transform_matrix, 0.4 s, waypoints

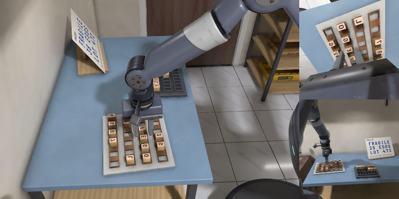R 596 106 56, -1 0 -100, 91 41 -1, 32. Camera 406 643 698, 22 -71 -67, -96 -29 -1
matrix: -0.411 0.911 -0.010 0.596 0.912 0.411 -0.004 0.106 0.000 -0.011 -1.000 0.056; gripper: 0.032

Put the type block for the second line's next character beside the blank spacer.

matrix: -0.413 0.911 -0.011 0.596 0.911 0.413 0.001 0.107 0.006 -0.009 -1.000 0.055
